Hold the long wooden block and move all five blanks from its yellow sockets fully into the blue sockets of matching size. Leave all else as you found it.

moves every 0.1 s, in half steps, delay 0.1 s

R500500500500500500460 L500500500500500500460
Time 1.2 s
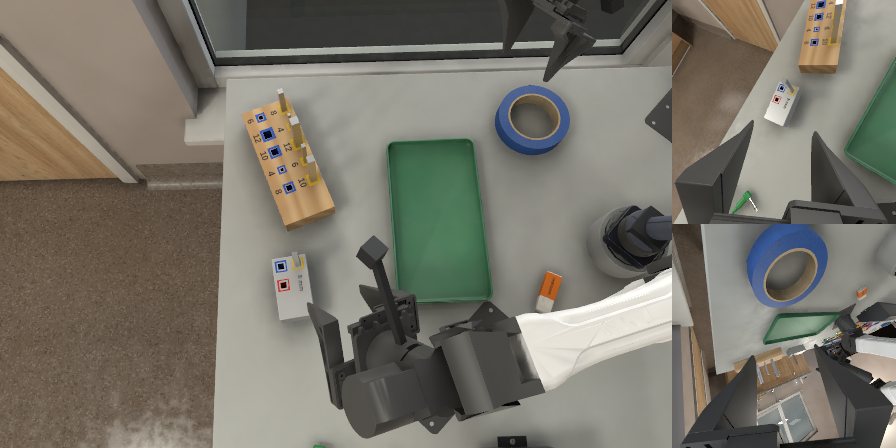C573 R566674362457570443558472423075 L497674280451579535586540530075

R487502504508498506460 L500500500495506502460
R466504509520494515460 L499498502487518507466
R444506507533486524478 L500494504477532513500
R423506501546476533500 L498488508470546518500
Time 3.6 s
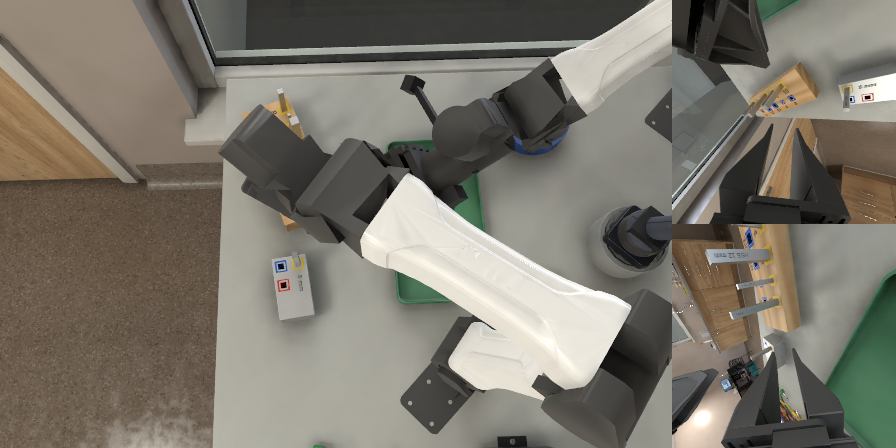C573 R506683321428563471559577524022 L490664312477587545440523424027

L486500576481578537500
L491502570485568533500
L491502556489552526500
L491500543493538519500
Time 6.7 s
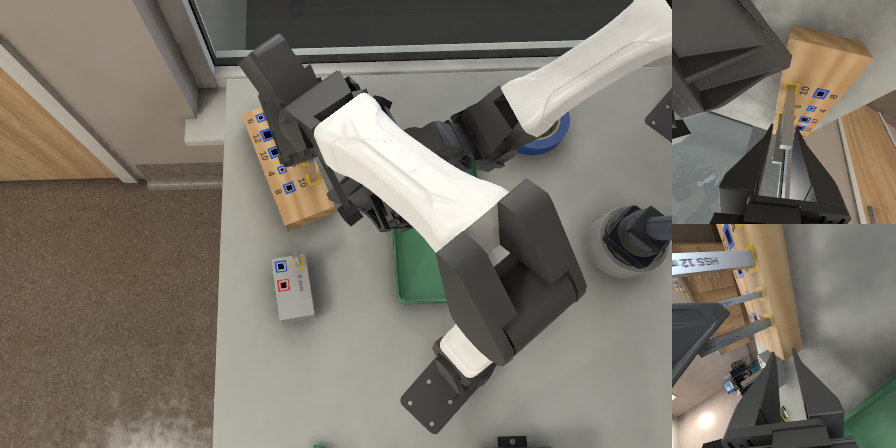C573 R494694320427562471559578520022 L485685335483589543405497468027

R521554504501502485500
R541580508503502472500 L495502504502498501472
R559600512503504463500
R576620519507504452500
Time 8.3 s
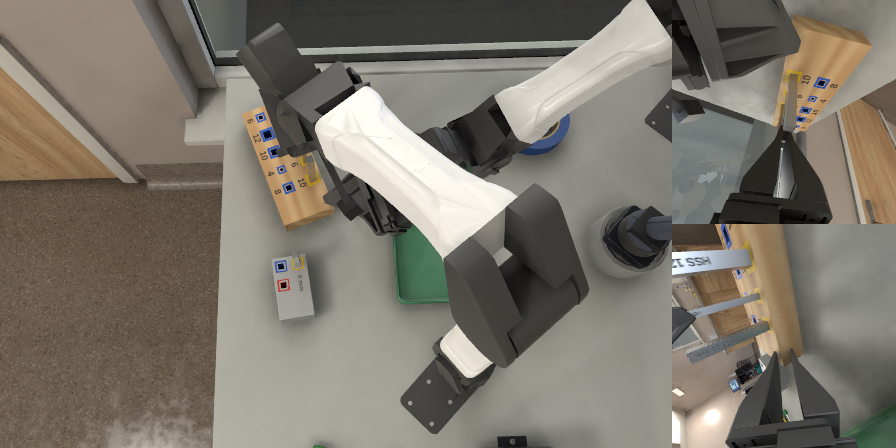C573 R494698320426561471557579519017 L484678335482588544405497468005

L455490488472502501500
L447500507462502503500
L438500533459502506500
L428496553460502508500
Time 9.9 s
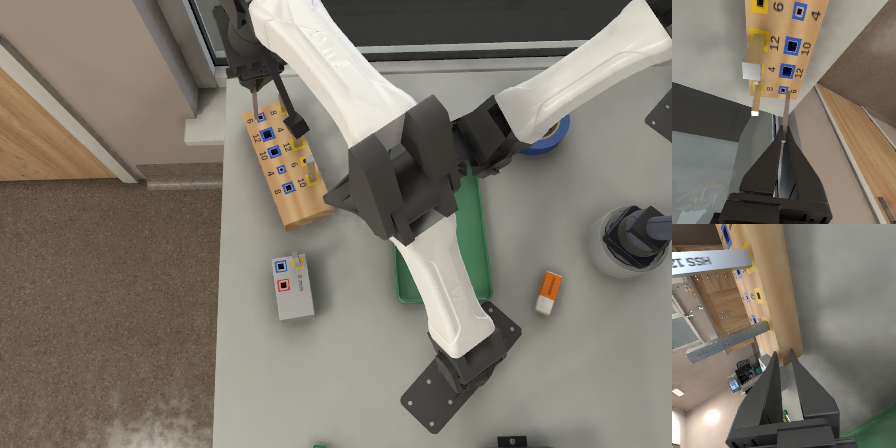C573 R494698320426561471557580519017 L467677356474593525406482471005

L498498508505498503500
L500502513507498504500
L500506513
L499508511
L498508508505498503500
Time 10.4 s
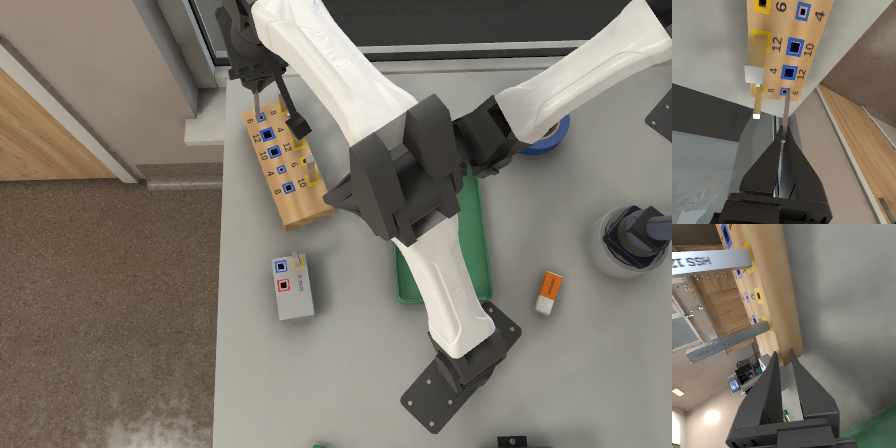C573 R494698320426561471557580519017 L467678357474593525406482471005

L500508504504498502500
L505510516505500498500
L512512529508500493500
L522512536511500488500
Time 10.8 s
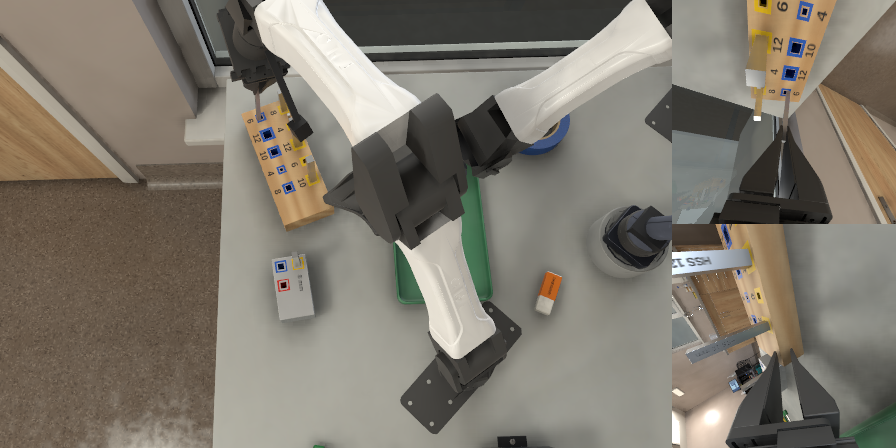C573 R494698320426561471557580519017 L468679357474593526406482471005

L530512538514500485500
L525512538
L521512538517500489500
L516510535516500490500
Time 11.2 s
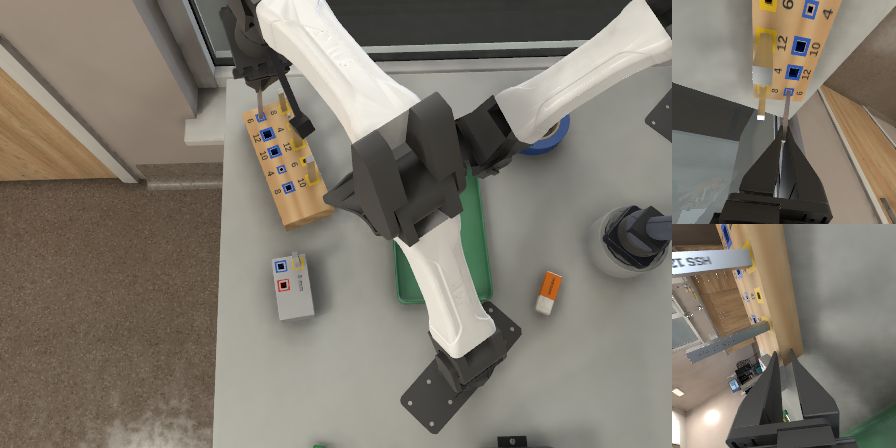C573 R494698320426561471557580519017 L469680358475593526406483471005

hold
hold
L510500541527506491500
L507492544539510491500
L502492535542510488500
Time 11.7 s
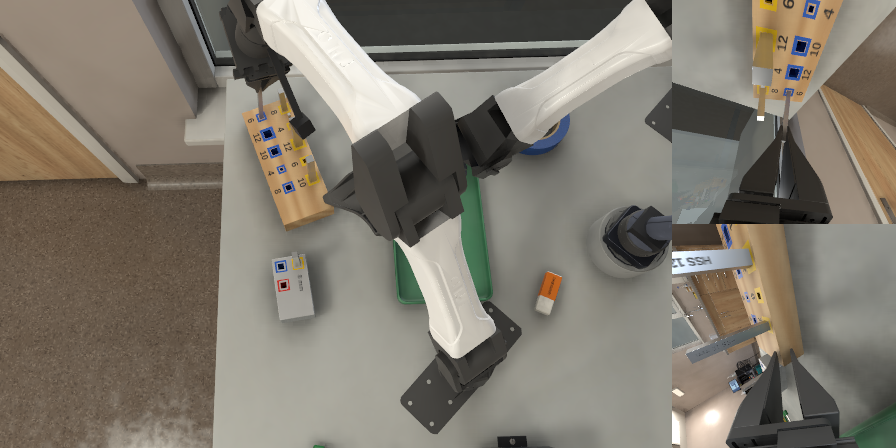C573 R494698320426561471557580519017 L469680358475593527406483471005

L498494526543510486500
L494496517538506488500
L489500508531504491500
L486504502
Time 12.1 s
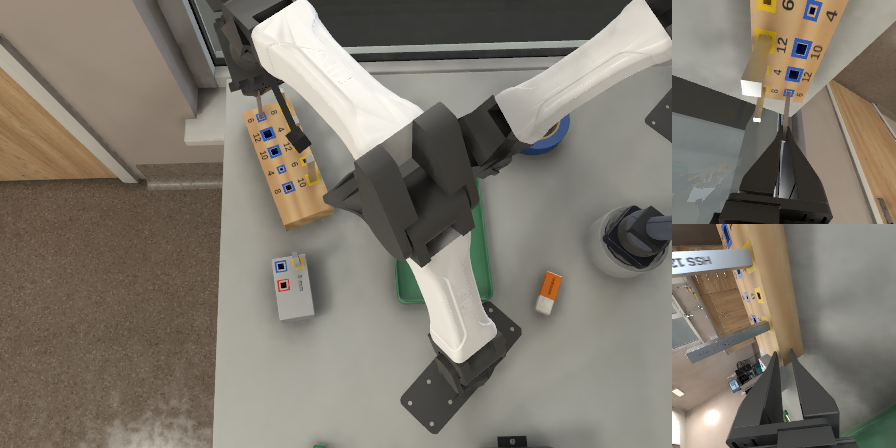C573 R494698320426561471557580519017 L468680356479590538405491470005

L485510499516502499500
L488516498
R586618522 L495524497504502502500
L502526492498502499500
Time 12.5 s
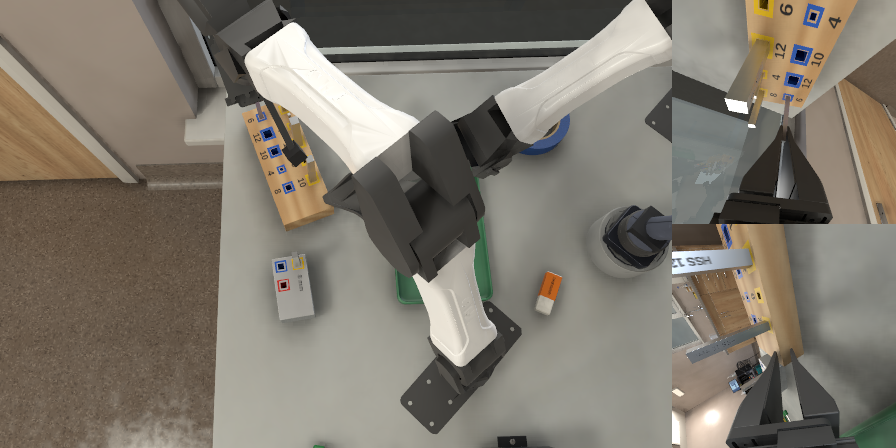C573 R494698320426561471557580519017 L467683355482588544405496469005

L507526486493502496500
L510520485491502495500
hold
hold
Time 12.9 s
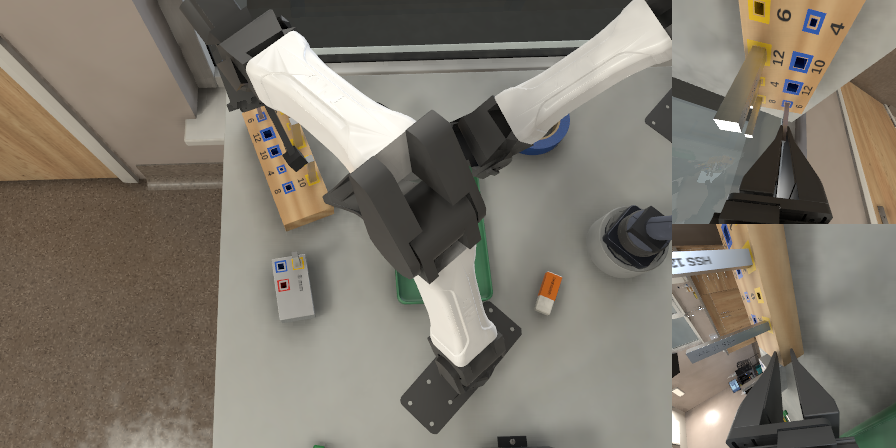C573 R494698320426560471557580519017 L467686354482588544405497469005

L502502492498502499519
L498492499503502504500
L498490499
L502488496502502501500
L508480488496502498500
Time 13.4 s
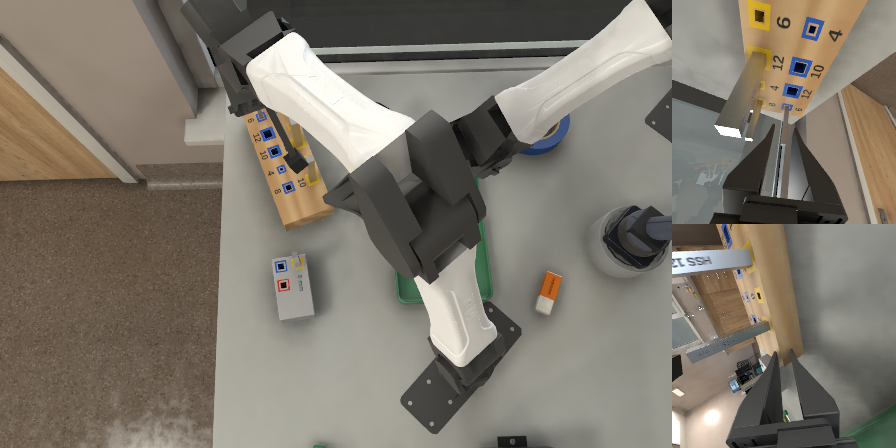C573 R494698320426560471557580519017 L467686354483588544405497469024

L515470480492500494500
L515448479490500493500
L515432479489498495500
L521418473488496496500
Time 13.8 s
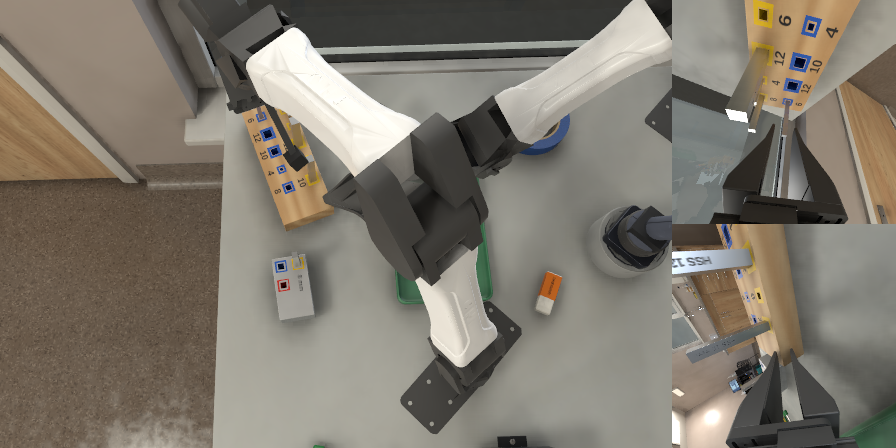C573 R494698320426560471557580519017 L467682353483588544405497469024

L532416465488494498500
L552436452485494499500
L569466445
L566512451486496497500
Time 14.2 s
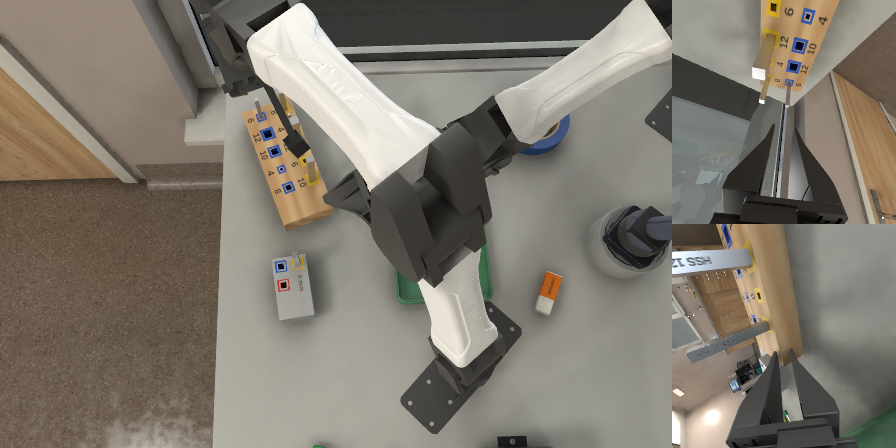C573 R494698320426560471557580519017 L470669352481588543405495469024

L551552461488496496510
L532580474490498497500
L516590481494498499500
L505580489497498501500
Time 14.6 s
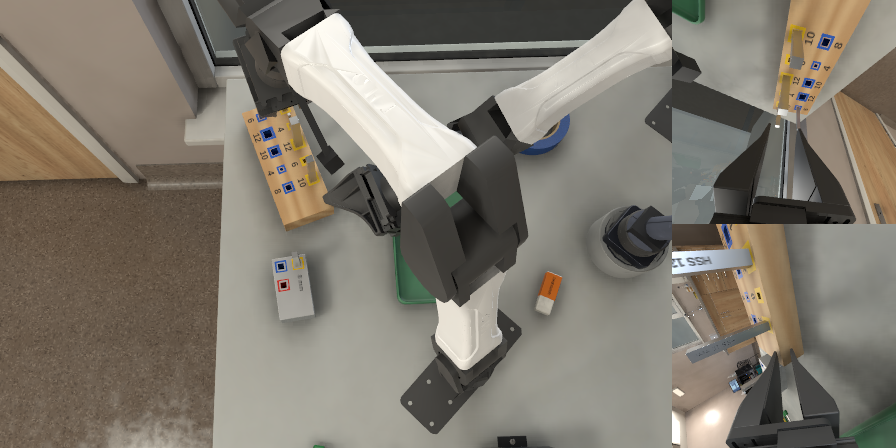C573 R494698320426560471557580519017 L480674344485593534405496469034

L500564496499498502500
L495538506501498503500
hold
hold
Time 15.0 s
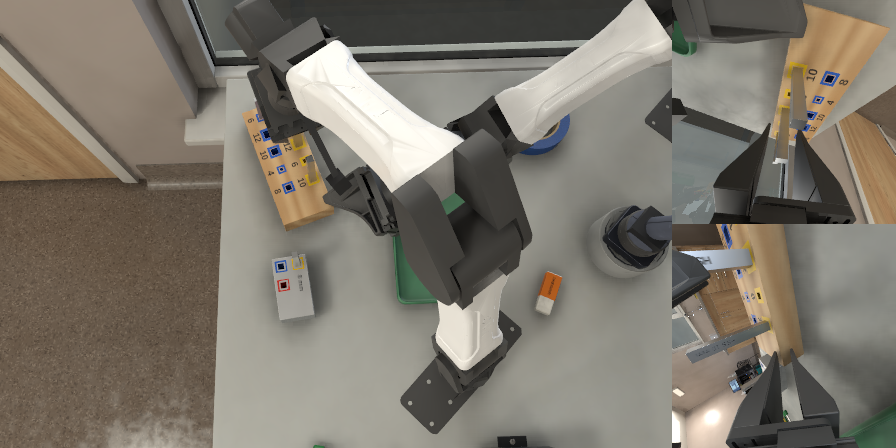C573 R494698320426560471557580519017 L482685341487594530405497469034

L495504506
hold
hold
L496510507503500499500
L495518511503504499500
